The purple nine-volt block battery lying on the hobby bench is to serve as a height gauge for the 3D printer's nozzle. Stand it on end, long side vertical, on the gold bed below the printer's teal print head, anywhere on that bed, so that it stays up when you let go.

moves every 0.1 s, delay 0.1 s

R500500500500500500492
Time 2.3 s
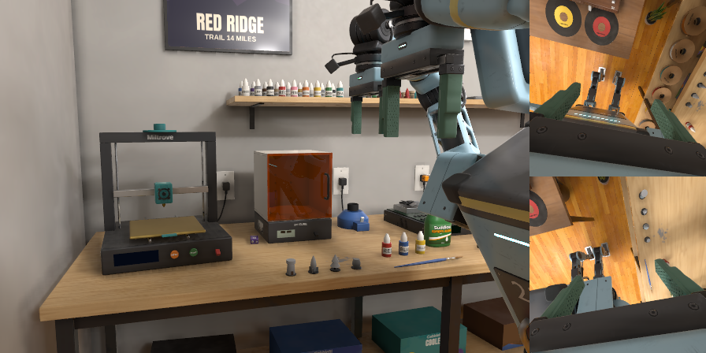C506 R556501461499600500476500597110e613476503 L549502378500600500476500597110e575484316

R497501503500501500500e496503504
R493504508501503501485e490508510
R484509518502507503500e489511513
R475514527503511505492e492511511
R469519533505515506500e495509509
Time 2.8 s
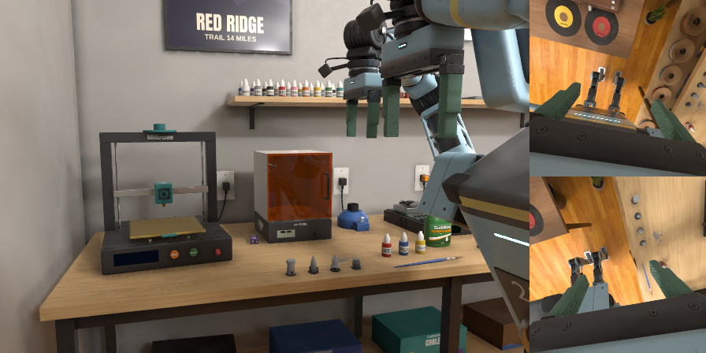C506 R550505468496600503486497599087e609480508 L549502379500600500476500597110e575484316

R465522536506519508492e496507507
R464524537507521509500e496505505
R464526536507522509493e495503503
R464527535507523510500e493501501
R465528534508524510492e491499499
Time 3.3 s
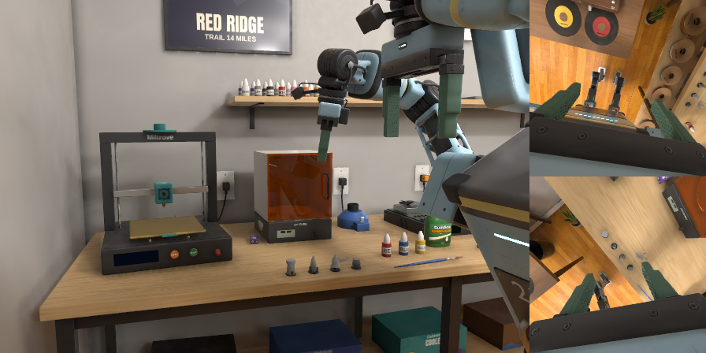C506 R532517486486598516522487597072e606482510 L549502379500600500476500597110e575484316

R467528534508524510500e485504503
R467529533508524511492e480508506
R468531533507524511500
R469532533507524511493
R470532533508524510500
